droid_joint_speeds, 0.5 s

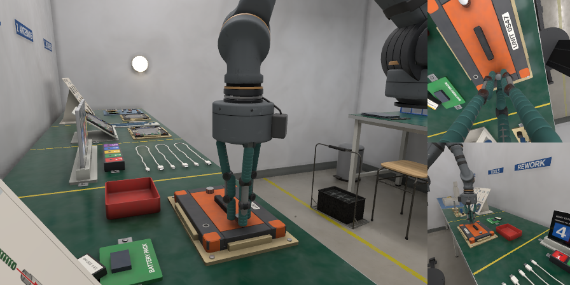R joints -16 4 29 132 -6 21 -140, 484 97 46, 0 0 -100, -55 -84 0, 16. Torso joints 741. Base. Camera 398 581 286, 26 -94 -22, -96 -27 0

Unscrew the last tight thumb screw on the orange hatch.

[0.00, 0.00, 0.00, 0.00, 0.00, 0.00, -0.01, 0.75, 0.000, 0.000, 0.000, 0.000]
